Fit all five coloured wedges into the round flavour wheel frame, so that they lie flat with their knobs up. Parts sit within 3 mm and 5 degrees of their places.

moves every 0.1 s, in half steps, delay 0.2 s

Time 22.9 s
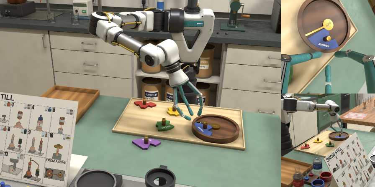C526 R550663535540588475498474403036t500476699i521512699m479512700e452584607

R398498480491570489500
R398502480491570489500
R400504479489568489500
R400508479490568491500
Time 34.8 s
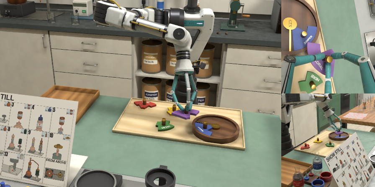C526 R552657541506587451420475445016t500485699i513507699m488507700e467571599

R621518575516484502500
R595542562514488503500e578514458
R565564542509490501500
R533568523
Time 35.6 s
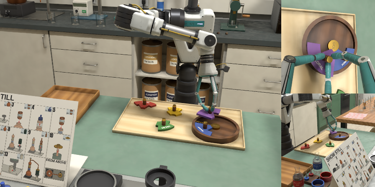C526 R577670557510592463428481433016t500485700i513507699m488507700e486575588

hold
hold
hold
hold
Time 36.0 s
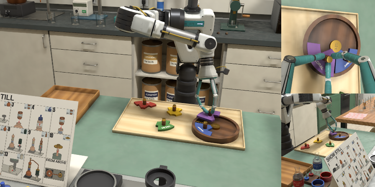C526 R577671557509592463428481433016t500485700i513507699m488507700e486575588

R500506500502502499500
R500512500503502501500
R499516498
R502514499
R504508498500502500500
R504506498496502500500
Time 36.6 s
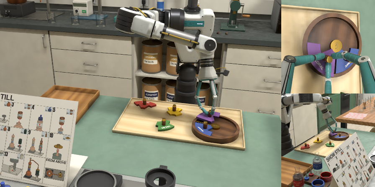C526 R577673557509593464427481434016t500485700i513507699m488507700e487577587

R503508501490500496500
R499512507482500494500
R498514512477500492500
R497514512477500492500
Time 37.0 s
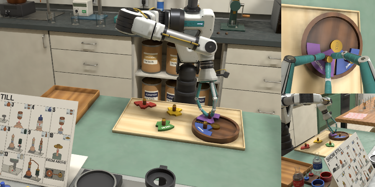C526 R577674556510592461427480435016t500485700i513507699m488507700e486578587

R498512510484494494500
R496506506490490498500
R496502502496490500500t500505499i499500500
hold
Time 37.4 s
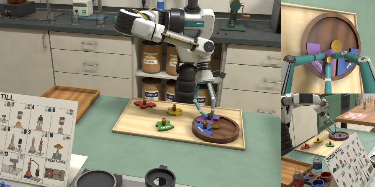C526 R577676557514587452427476436016t500485700i513506699m488507700e485579587

hold
hold
R500500500500500500500
hold
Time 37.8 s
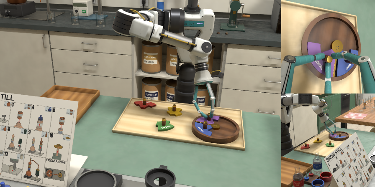C526 R576676557516586452429476434016t500484700i513507699m489506700e484579588

Rt500504499m503497499
Rt500501500i499500500m501499500
Rt500499500i501500500m499500500
Rt500499500i501501500m499501500
Rt500498500i502501500m498501500
Rt500498500i503502500m497502500
Rt500495500i505503500m494504500
Rt500494499i506504500m492505500
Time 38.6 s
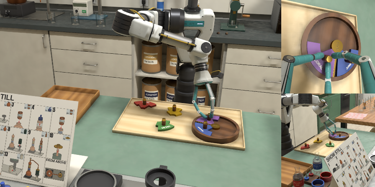C526 R576677557516586452429476434022t500481700i515508699m486507700e483579588

hold
hold
hold
Rt500501500
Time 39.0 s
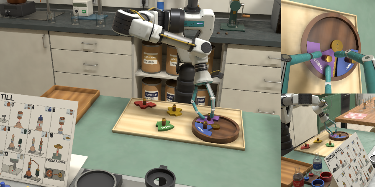C526 R576677557516586452429476434036t500476699i521512699m478512700e483579588

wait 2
R502486504e495488504
R502470504e492478508
R498446505500494500500e479464517
R490430508503488501500
R471436519506468504500
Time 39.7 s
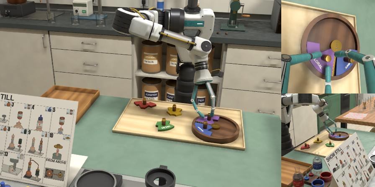C526 R576673557516586452430475433036t500476699i521512699m478512700e483576589

R454450530511450506500
R442468537512436508500
R436478540512430508500
R437486542512426508500
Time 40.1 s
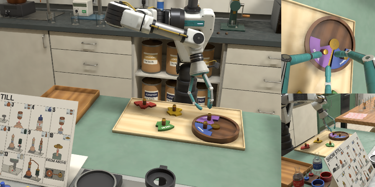C526 R569665562524589462450477416036t500476699i521512699m478512700e470572596

R439488541511426511500
R439492541511424511500
R439494541510424513500
R440498543508424514500e446524547
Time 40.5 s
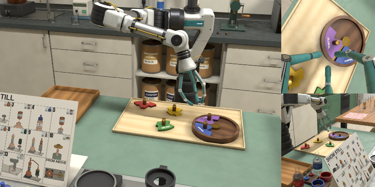C526 R561663569531592476483480403036t500476699i521512699m478512700e455575607

R442498542506424515500
R442500544504424516500
R442502544503426516500
R442506544503426516500
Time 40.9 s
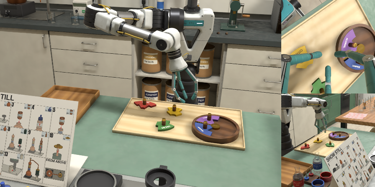C526 R550664577529595494529485406036t500476699i521512699m478512700e448578613

R446510542500430515500
R456514534499444513500
R470514526499458509500
R483510516500476506500
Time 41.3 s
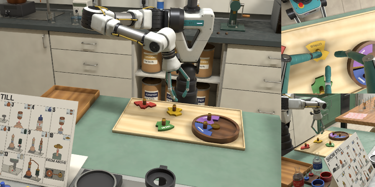C526 R542665583524597502559488420036t500476699i521512699m478512700e444581616

hold
hold
hold
hold
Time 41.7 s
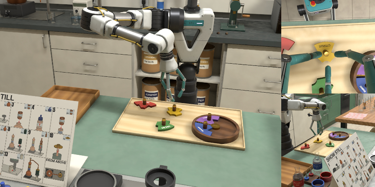C526 R539667585521598505567489426036t500476699i521512699m478512700e444582617

R503506503e502498499
R505516502
R508530503498500501500
R508540503
R509546505
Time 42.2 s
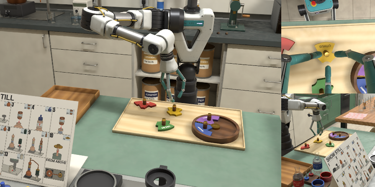C526 R539669585520598505567490426036t500476699i521512699m478512700e445582616

R506548504
R503544503
R501534502
R501522502
